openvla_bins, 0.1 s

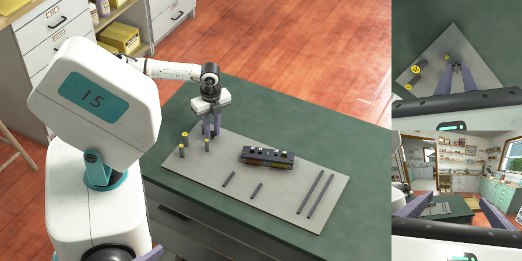R -28 273 1011, 73 -45 51, 68 54 -49, 128. L 57 8 1888, 5 71 70, 90 -33 28, 24. Base. Camera 1363, -5 -72 -70

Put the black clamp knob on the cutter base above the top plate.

128 128 128 128 128 128 255 138 127 118 128 128 128 31 128 128 128
